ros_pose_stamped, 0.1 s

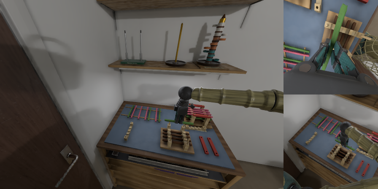R 608 -333 178, 0 -1 -100, -95 31 0, 13. Base. Camera 140 -11 693, 86 -9 -51, -11 -99 0
pose: {position: {x: 0.6083, y: -0.3330, z: 0.1780}, orientation: {x: 0.587, y: -0.810, z: 0.002, w: 0.003}}
gripper: {position: 0.0133}
base: {forward: 0.0000, left: 0.0000, turn_left: 0.000}

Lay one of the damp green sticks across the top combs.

pose: {position: {x: 0.6095, y: -0.3338, z: 0.1706}, orientation: {x: 0.590, y: -0.807, z: 0.002, w: 0.003}}
gripper: {position: 0.0117}
base: {forward: 0.0001, left: 0.0000, turn_left: 0.000}
